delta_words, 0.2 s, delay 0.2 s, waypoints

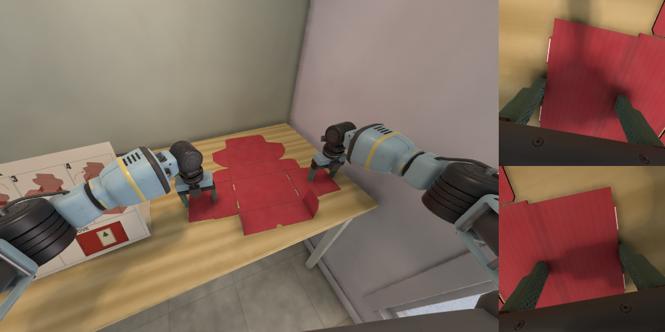R 300 503 479, -1 100 2, 97 0 24, 90. L -176 503 358, 0 100 0, 97 0 25, 88. Base. Camera 518, 0 68 73, 100 0 0

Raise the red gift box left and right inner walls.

R left 9 up 1 near 3 tipaway 3 tipright 11 close 1 L right 7 up 2 away 2 tipnear 3 tipleft 12 close 1 B500500500
